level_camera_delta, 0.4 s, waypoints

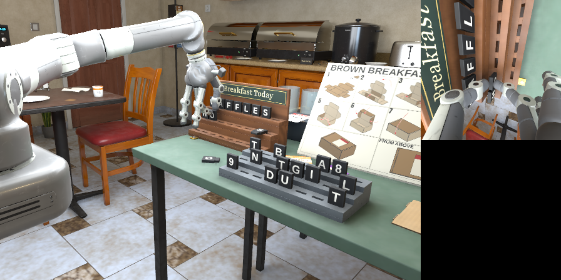R 8 234 1156, 27 93 26, -66 37 -65, 8, tips 0 -16 176, 30 111 168, 0 15 179, -30 110 168. Base. Camera 340, 0 29 96, 100 -1 0

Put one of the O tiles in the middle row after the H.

R500500500500500500519t500487500i500511491m500507499r500510493
